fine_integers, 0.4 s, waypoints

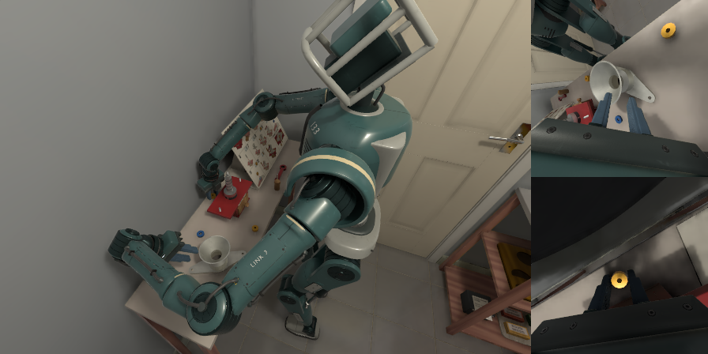R 535 -5 20, 13 -4 -99, -31 -95 0, 29. L 406 320 130, -39 -47 -79, 50 61 -61, 28. Base. Camera 44 593 839, 26 -67 -69, -93 -37 0
53512,-477,1985,30745,-4950,2132,2916,40567,32029,13018,-9320,-26228,8964,2798,0,0,0

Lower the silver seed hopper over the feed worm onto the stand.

53311,-504,2786,30753,-4955,2129,2080,40411,31701,12519,-9321,-26228,8964,2798,8,0,0
